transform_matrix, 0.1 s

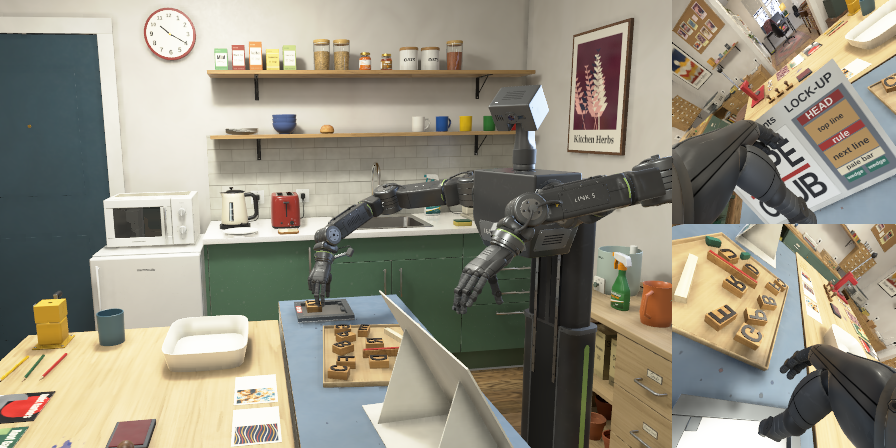R 555 -315 83, -6 -8 -99, 63 77 -10, 60, tips 12 3 105, 20 75 105, 5 75 105, -8 34 55, -18 33 50. L 511 415 271, 0 0 -100, -100 0 0, 81, tips 13 10 103, 18 -89 104, 3 -90 105, -11 -90 102, -24 -88 86. Base. Camera 1171 1290 610, -38 -91 -16, -92 38 -1
right matrix: -0.771 0.635 -0.056 0.555 0.637 0.766 -0.085 -0.315 -0.011 -0.101 -0.995 0.083; gripper: 0.060; thumb: 0.012 0.003 0.105; index: 0.020 0.075 0.105; middle: 0.005 0.075 0.105; ring: -0.008 0.034 0.055; little: -0.018 0.033 0.050
left matrix: 0.003 -1.000 -0.001 0.511 -1.000 -0.003 -0.002 0.415 0.002 0.001 -1.000 0.271; gripper: 0.081; thumb: 0.013 0.010 0.103; index: 0.018 -0.089 0.104; middle: 0.003 -0.090 0.105; ring: -0.011 -0.090 0.102; little: -0.024 -0.088 0.086
base: 0.000 0.000 0.000

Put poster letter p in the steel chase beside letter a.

right matrix: -0.521 0.853 -0.038 0.556 0.853 0.521 -0.024 -0.230 -0.001 -0.045 -0.999 0.079; thumb: 0.012 0.003 0.104; ring: -0.008 0.034 0.054
left matrix: 0.003 -1.000 0.000 0.511 -1.000 -0.003 -0.002 0.415 0.002 0.000 -1.000 0.271
